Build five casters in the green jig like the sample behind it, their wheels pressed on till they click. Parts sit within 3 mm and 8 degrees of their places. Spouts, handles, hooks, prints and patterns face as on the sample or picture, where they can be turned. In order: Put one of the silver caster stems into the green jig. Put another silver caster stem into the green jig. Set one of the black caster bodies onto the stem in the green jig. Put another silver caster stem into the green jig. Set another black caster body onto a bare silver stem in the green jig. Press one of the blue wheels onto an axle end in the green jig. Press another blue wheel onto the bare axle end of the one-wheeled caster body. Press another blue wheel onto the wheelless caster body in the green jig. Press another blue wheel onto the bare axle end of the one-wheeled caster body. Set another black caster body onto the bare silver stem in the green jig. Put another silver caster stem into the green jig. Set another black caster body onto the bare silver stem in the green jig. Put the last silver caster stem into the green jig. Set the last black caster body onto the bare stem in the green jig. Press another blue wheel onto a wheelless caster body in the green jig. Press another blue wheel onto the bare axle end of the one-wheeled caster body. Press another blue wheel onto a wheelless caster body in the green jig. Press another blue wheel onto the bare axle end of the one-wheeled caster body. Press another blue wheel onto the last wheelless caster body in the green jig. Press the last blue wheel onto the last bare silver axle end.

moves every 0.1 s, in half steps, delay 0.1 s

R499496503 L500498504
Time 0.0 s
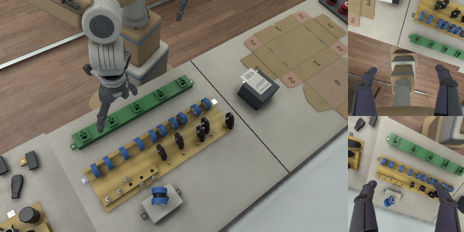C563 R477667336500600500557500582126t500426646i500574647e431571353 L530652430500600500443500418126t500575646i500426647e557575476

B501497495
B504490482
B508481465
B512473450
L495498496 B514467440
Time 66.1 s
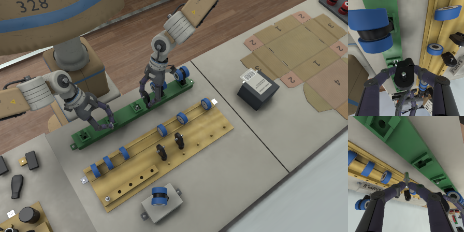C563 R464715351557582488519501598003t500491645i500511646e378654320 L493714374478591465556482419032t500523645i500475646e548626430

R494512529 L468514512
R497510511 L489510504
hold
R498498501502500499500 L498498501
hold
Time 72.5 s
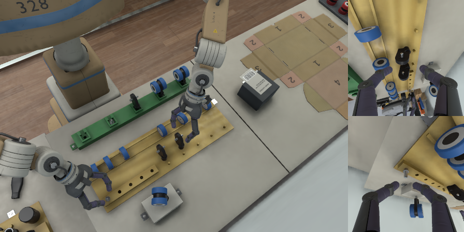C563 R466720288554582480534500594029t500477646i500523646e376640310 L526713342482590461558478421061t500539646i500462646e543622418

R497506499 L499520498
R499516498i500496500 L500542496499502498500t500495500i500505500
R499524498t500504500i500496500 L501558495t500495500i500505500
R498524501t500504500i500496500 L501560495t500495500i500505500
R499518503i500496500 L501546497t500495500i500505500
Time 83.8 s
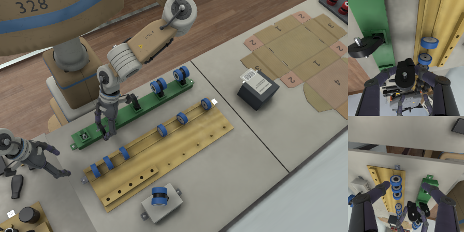C563 R431711311540591508443517581070t500456646i500543647e352625304 L456714341480591464558481421032t500524645i500476646e516633396

L412504523501504502500
L440510516
L467512510
L488508507
hold
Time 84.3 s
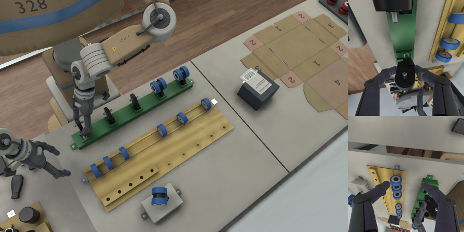C563 R431711311540591508443517581070t500456646i500543647e353625304 L439717345479591465556482419032t500524645i500476646e503638391

hold
hold
L497502502494500497500
L495508503490500494500
L498512504493500495500
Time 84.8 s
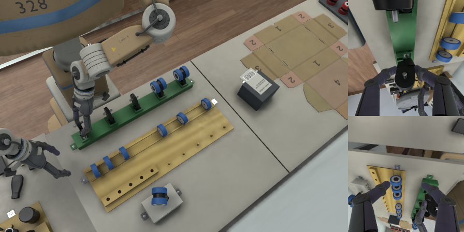C563 R431711311540591508443517581070t500456646i500543647e353625304 L439718345480591463556479420032t500524645i500476646e502638392

L499512503
L501514502
L501518502501500502500
L504526502504500502500
L505532504505500501500
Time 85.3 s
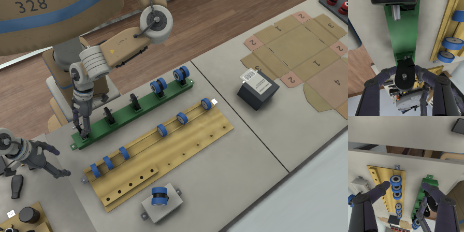C563 R431711311540591508443517581070t500456646i500543647e353625304 L438721345480590461556478420031t500524645i500476646e501640392

L505538504505500501500
L505542504505500501500
L506538506505500501500
L503526505
L503512505503500498500
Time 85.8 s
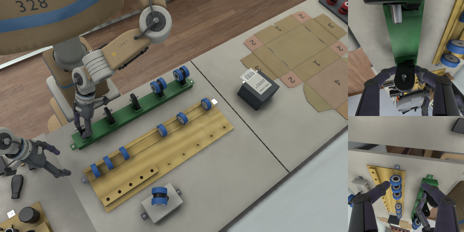C563 R431711311540591508443517581070t500456646i500543647e353625304 L438724345479590462556479420031t500524644i500476645e500642393

L503498505501500497500e497492495
L503498505
L502498503
hold
hold
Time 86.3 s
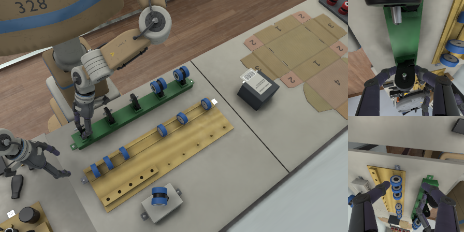C563 R431711311540591508443517581070t500456646i500543647e353625304 L439724345480591462556479420031t500524645i500476646e500641392

R502498503 Lt500476491i500535484
R505500504 L499498503500500500500t500492498i500513497
R508500507 Lt500501500i500499500
R511498507 L500496504t500503500i500497500
R516498507 L504486507t500505500i500496500
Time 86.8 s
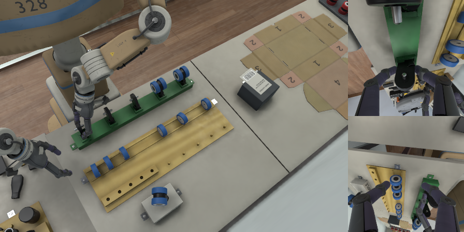C563 R432711312540591508443517581070t500456646i500543647e354626304 L438724345481591462556479420035t500526645i500474646e500641392

R518500508 L506470515t500518500i500483500
R522502510 L512444525t500517501i500483500
R526502513 L519426533t500512501i500487500
R531502514 L532416539
R537502516 L547418545i500499500
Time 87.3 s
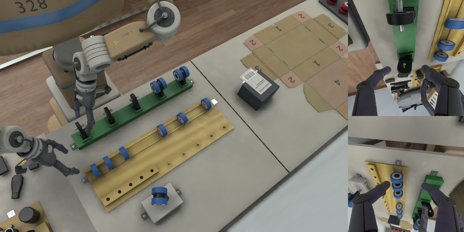C563 R438712313540591508443517581070t500456646i500543647e359627304 L442712350480590462556479420069t500543646i500458646e506637392

R537502516 L569440543
R537504516 L588470539
R537504516 L596494534
R539504515 L601508531503500501500
R538504517 L604516528
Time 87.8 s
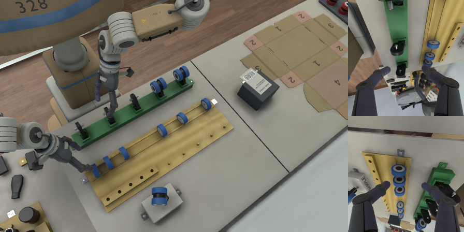C563 R448714317540591508443517581070t500456646i500543647e368630305 L462702360480590462556479420070t500543646i500457646e524630400

R538504517 L604516528
R538502517 L604516528e569490592
R537502516 L599516528501500502500
R537504516 L601516527
R537504516 L601516527
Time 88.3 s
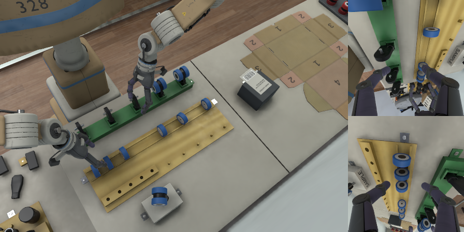C563 R458715321540591508443517581070t500456646i500543647e378632306 L490707366479591464556480420070t500543646i500457646e543629423

R536504514 L601516527
R536504514 L603516526500500500500
R534504515 L601516527
R533504513 L598516526
R530502512 L598514526503500501500
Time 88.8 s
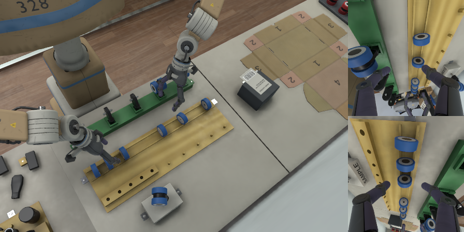C563 R468717324539592508443517581070t500456646i500543647e388634310 L517712373479591464556481419070t500543646i500457646e551626443

R525502511 L601514527
R521502509 L600514525
R517500509 L598516526e503492505
R513500506 L592514523e502490496
R507500505 L580510518
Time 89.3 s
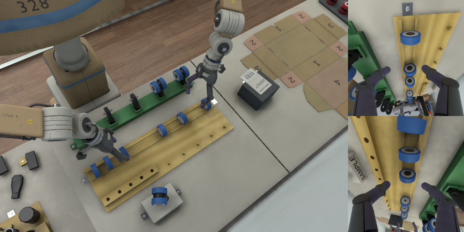C563 R475718327539592508443517581070t500456646i500543647e395635313 L544717379478591465556482419070t500543646i500457646e552623451

R505498504 L557506515
R505498504 L537502511
L515500505
hold
hold
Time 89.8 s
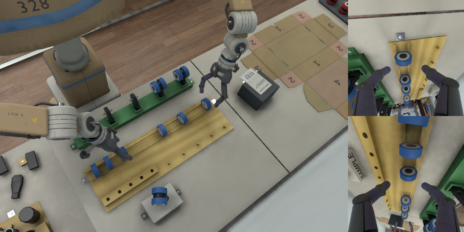C563 R477719327540591508443517581070t500456646i500543647e398635314 L556719382478591465556482419070t500543646i500457646e552623450

hold
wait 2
R495496499 L496496500
L495496499
R495496499
hold
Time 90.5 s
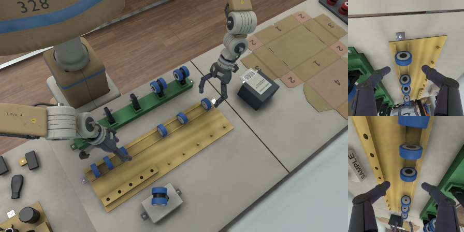C563 R476719327540591508443517581070t500456646i500543647e397635314 L555719382479591465556482419070t500543646i500457646e552623449

hold
R498512501t500505500i500495500 L498512501t500495500i500505500
R500530500499502498500 L498528501
R500542500t500505500i500495500 L497538499501500502500t500495500i500505500
R497540499t500505500i500495500 L496540500t500495500i500505500
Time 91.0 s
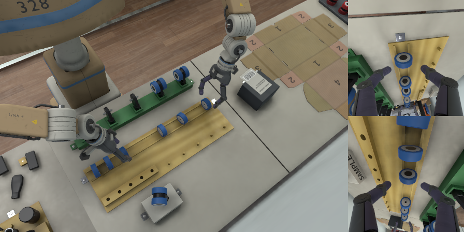C563 R476722327540591508444517581064t500460646i500540647e398637315 L555722382479591465556482419063t500540646i500460646e552625448

R496530500t500505500i500495500 L497530502t500495500i500505500
R497518502t500505500i500495500 L497518502t500495500i500505500
Rt500505500i500495500 Lt500495500i500505500
Rt500505500i500495500 Lt500495500i500505500
Rt500505500i500495500 Lt500495500i500505500
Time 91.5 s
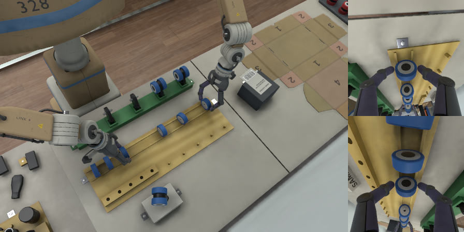C563 R476729327540591508444518581051t500467646i500534647e398640318 L555729382478591465556483419050t500533646i500466646e550629445

Rt500505500i500495500 L498494501t500495500i500505500
R497492499t500501500i500498500 L498484501t500499500i500501500
R497484502t500512497i500481495 L493470500t500487496i500519495
R499472510t500524491i500464485 L468456497t500476491i500536486
R503466521t500532486i500454477 L441448495t500467486i500546477
